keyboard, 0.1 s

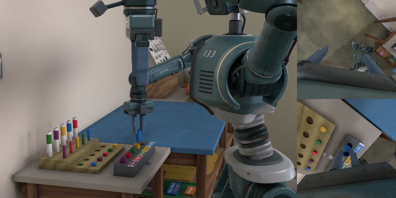R -43 471 1751, 0 100 0, 87 0 50, 21. L -19 127 914, 0 100 0, -12 0 99, 110. Base. Camera 563, 0 19 98, 100 1 0

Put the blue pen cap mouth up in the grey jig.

R> d1 f2 w1 x9
